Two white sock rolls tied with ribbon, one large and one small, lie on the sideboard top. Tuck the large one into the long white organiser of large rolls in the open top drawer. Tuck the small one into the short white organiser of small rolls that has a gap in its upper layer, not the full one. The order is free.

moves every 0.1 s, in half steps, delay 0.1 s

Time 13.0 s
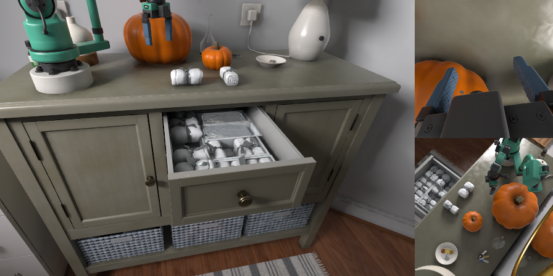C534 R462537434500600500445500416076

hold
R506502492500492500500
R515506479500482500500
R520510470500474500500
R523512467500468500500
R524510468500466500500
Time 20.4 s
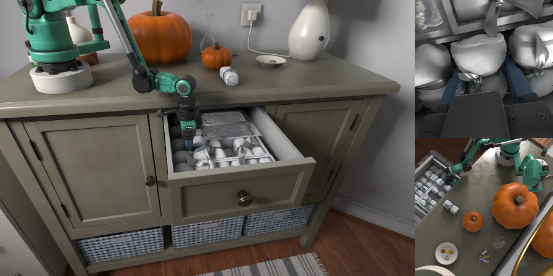C534 R486597380500600500520500402052

hold
R500478500
R500456500500498500500
R503432499497494501500
R505416496494488501500
R507414493492478502500
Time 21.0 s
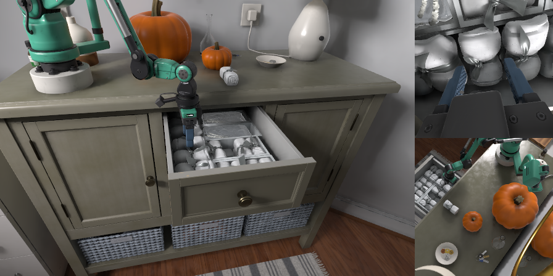C534 R487584380500600498524498403052

R510420490490470500500
R511426491487464501500
R512430489486464500500
R511436491486466500500
R512438493487466501500
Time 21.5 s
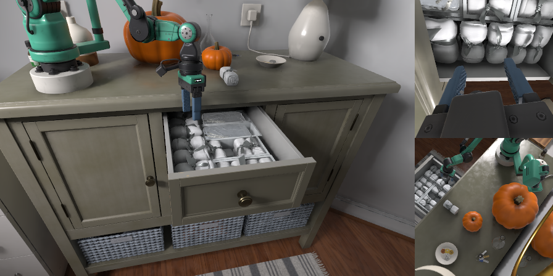C534 R489566377501599488549489413052

R514442500487466501500
R519444508486466500500
R522450517486466500500
R524456526487466501500
R525464534487466501500
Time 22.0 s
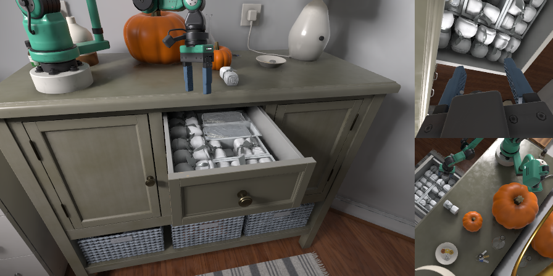C534 R494550380506597477575480437052

R525472541487464501503
R527480545487466501500
R528486548486466500500
R528492551486466500500
R527496552487466501500
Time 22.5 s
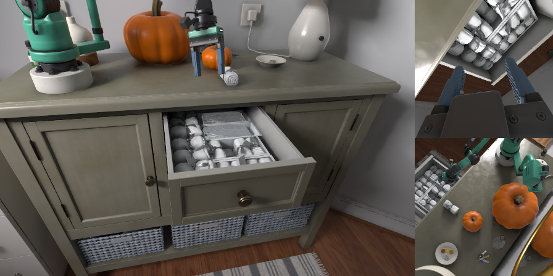C534 R501545391513594468589475462055

R528498555487466501500
R529500556487466501500
R530500559487464501500
R530498562487464501500
R530498562487468501500
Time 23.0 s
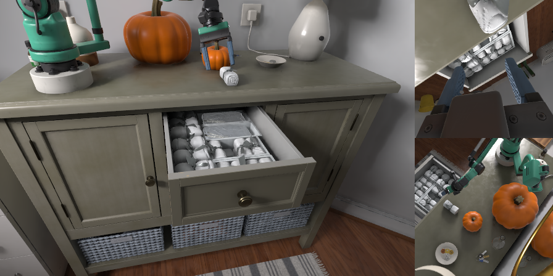C534 R509545407524590463596473499055

R530500562488470499500
R524500553491474499500
R520500542493480500500
R511500522
hold
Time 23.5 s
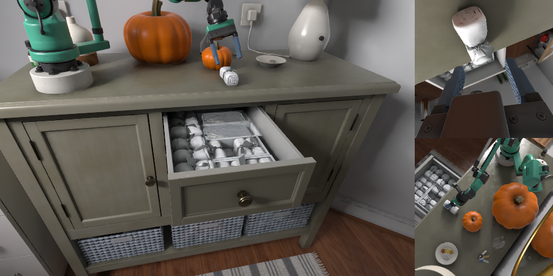C534 R515545419532587462595474519055

hold
hold
R497514512
R495528525500500500497
R494540530
R495546528
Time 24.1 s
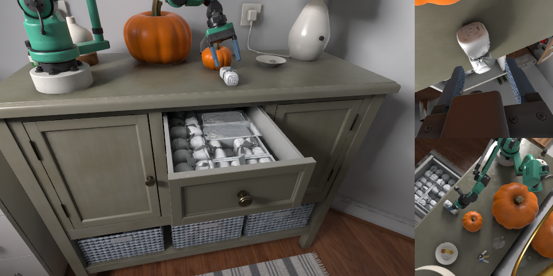C534 R514548423532587461595474519054

R496542519
R496532509
R498518503
hold
hold
